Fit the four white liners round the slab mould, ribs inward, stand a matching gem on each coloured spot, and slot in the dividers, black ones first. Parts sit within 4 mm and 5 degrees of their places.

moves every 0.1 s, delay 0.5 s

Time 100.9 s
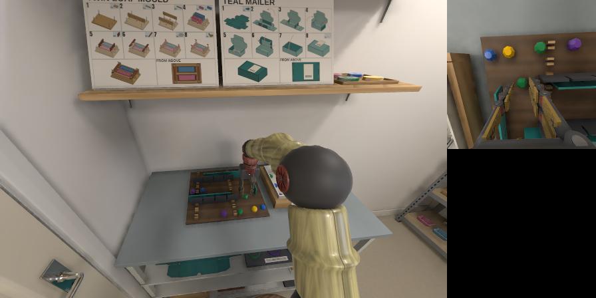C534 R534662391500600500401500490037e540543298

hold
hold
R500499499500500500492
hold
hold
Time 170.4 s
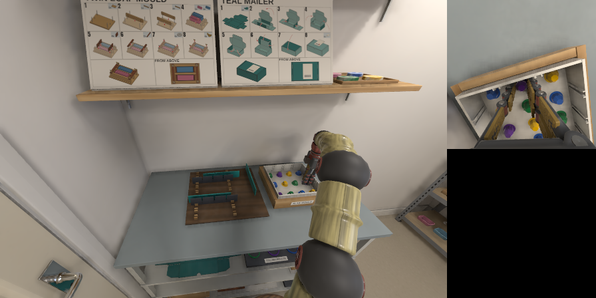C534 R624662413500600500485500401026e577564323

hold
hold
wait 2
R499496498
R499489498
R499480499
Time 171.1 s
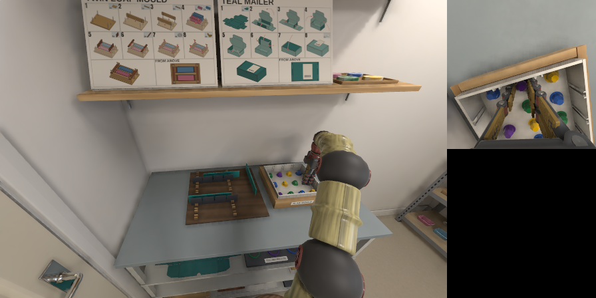C534 R625662413500600500485500401026e578564324

R499464499
R496453499501500500481
R482456499501499500500
R465470500500498500500
R447487502499497500500
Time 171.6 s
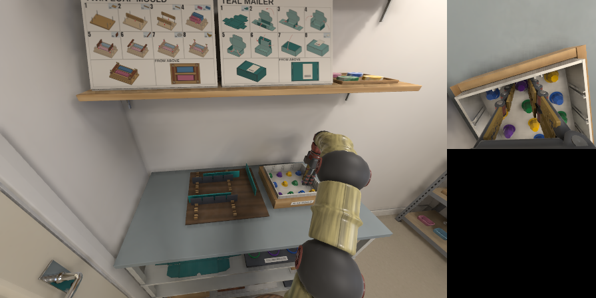C534 R624661413500600500485500401031e577563323

R436497502499497500500
R431502501500496500500
R431501501500496501500
R432502501500496501500
R432503502500497501500
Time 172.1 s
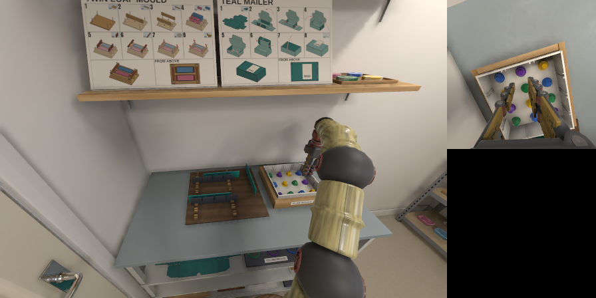C534 R617643414500600501486501401031e572557320

R431503502500496501500
R431502501500496501500
R431502501500496501500
R431502502500496501500
R432502502500496501500
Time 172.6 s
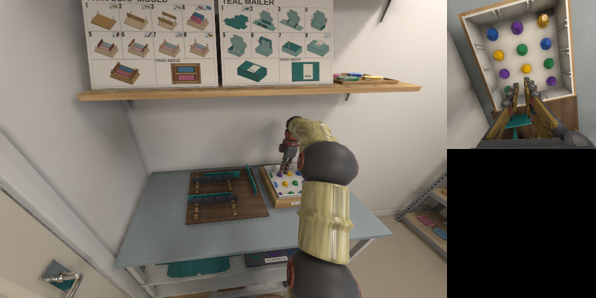C534 R584644415501600500492500400012e558552316

R432502502500497501500
R431502502500497501500
R431502502500496501500
R432503502500496501500
R434503502500496501500
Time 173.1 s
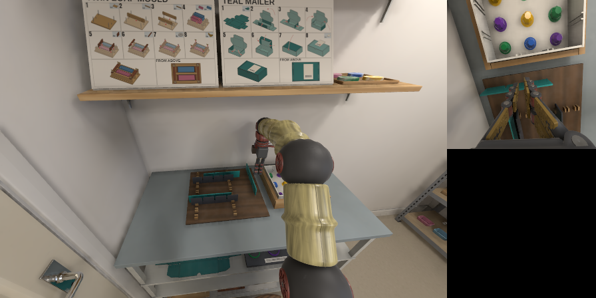C534 R549646417501600500499500400012e545550315

R439503501500497501500
R448502501501497501500
R462500501501498501500
R476499500500498501500
R489499500500499501500
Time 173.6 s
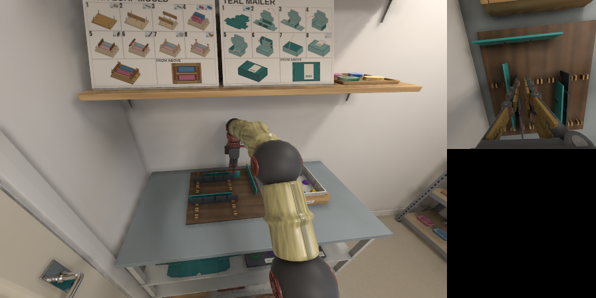C534 R513648419501600500506500400012e532553318

R498499500
hold
hold
hold
hold
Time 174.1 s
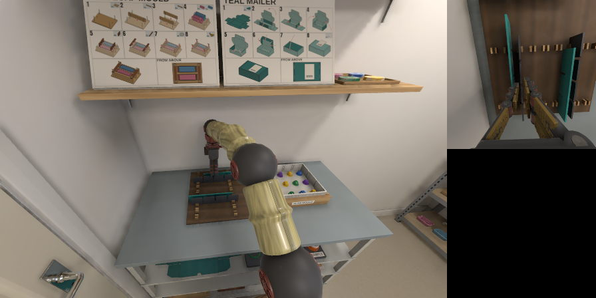C534 R489649420501600500510500401012e522557322

hold
R503498500
hold
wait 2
R502507498
R503515498
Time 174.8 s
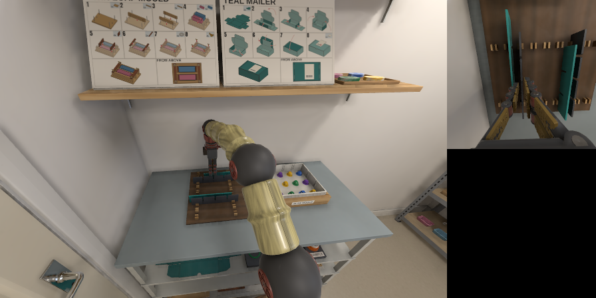C534 R488649420500600500511500401012e521557322

R503518498
R502514499500501500487
R501508499
R501503500
hold
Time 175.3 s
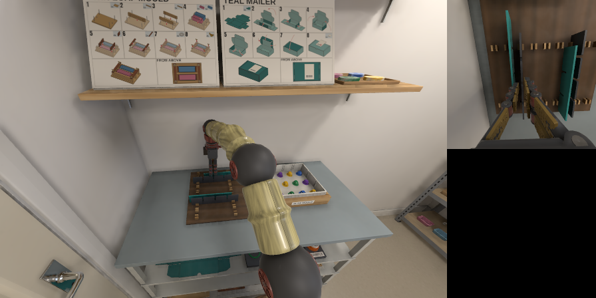C534 R489650420500600500511500401012e521557322

R501499500
hold
hold
hold
hold
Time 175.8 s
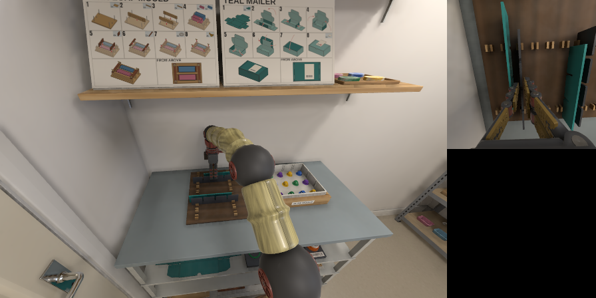C534 R489657420500600500510500400012e521559323

R501491499
R501482499
R501472499
R501469499
R501466499
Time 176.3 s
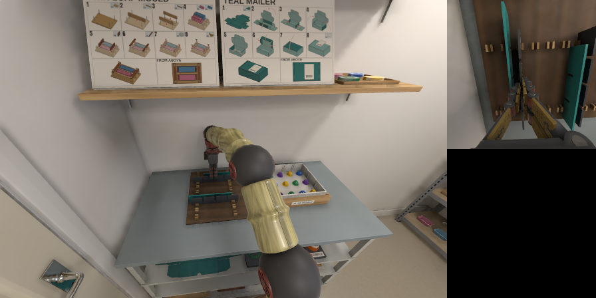C534 R489657420500600500510500401004e521559324

R504465499
R515466499
R529469500
R546481500
R559492500
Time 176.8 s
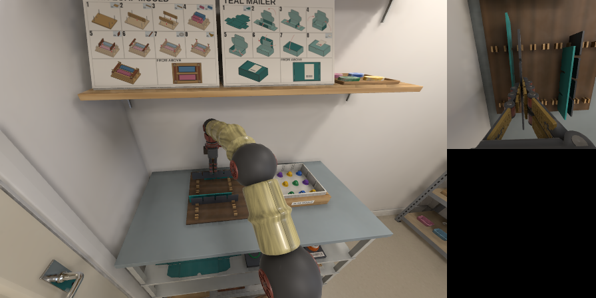C534 R489647420500600500510500400004e522557322

R565500500500499500500
R565499500
R564500500
R563499500
R564500500
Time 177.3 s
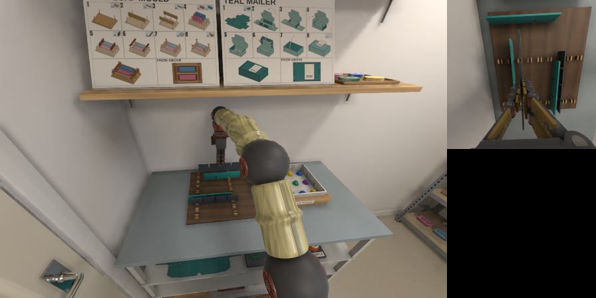C534 R503633420500600500510500400004e527553319

R564500500
R564499500
R563499500
R563499499
R563500499
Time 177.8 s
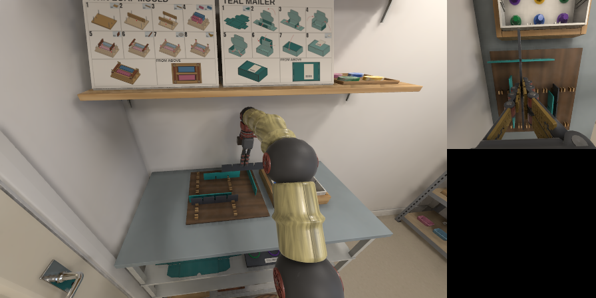C534 R536634420499600500511500401004e539550316

R563499500501500500500
R561499500501500501500
R556500499500500501500
R548499499500500501500
R534499499500500501500
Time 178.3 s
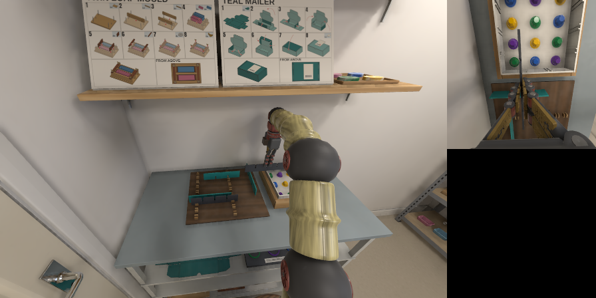C534 R569635420499600500511500401004e551551317

R522498499500500501500
R510498499
R503498499
hold
hold
